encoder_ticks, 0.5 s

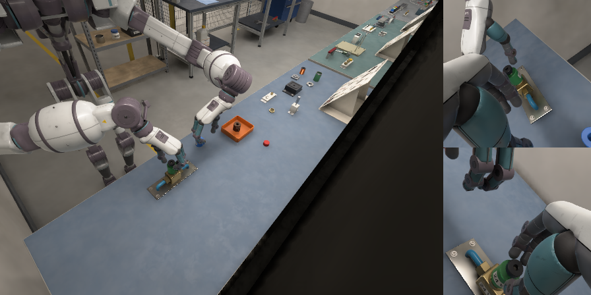R joints 82 27 -71 97 47 -69 37, 750 63 125, -1 -1 -100, 87 50 -1, 32, tips 21 32 153, 33 84 154, 9 84 155. L joints 72 41 -41 81 92 -90 -61, 747 244 165, 1 0 -100, 0 100 0, 52, tips 21 -22 153, 30 -94 155, 6 -94 155. Torso joints 519. Camera 1213 -183 804, -43 50 -75, 68 73 9
2979,2350,1242,3154,2580,1257,2471,32,21,32,153,33,84,154,9,84,155,2865,2513,1584,2975,3098,1027,1357,52,21,-22,153,30,-94,155,6,-94,155,519

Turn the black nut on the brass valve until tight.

2979,2349,1242,3153,2580,1257,2471,17,22,38,153,33,78,154,9,73,155,2865,2513,1584,2975,3098,1027,1358,52,21,-22,153,30,-94,155,6,-95,155,519
